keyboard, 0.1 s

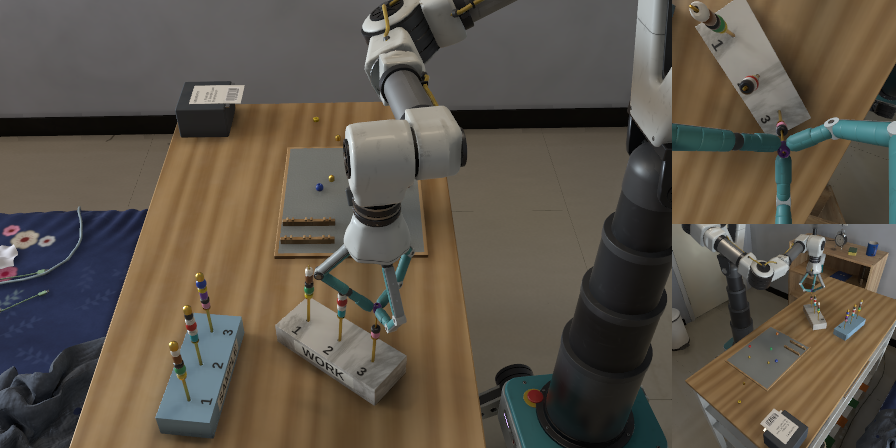R 31 799 694, 0 100 0, 99 0 -17, 8, tips 0 -10 167, 8 5 167, -10 5 167. Base. Camera 1729, -2 66 75, 100 4 0

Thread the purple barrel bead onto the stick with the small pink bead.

> f2 x8
